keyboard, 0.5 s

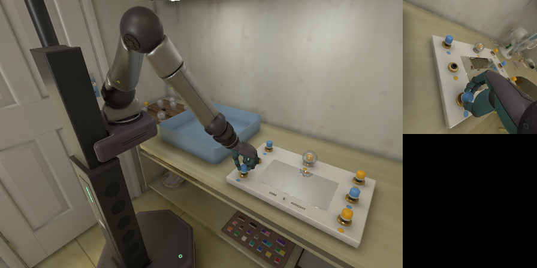R 138 534 666, -1 100 2, 100 0 7, 17, tips 13 29 124, 24 60 125, 6 62 124, -10 42 56, -22 41 51. Base. Camera 606, -3 49 87, 100 5 0

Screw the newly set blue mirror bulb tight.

> s1 e58 x15 thumb 1 -1 0 middle 1 1 1
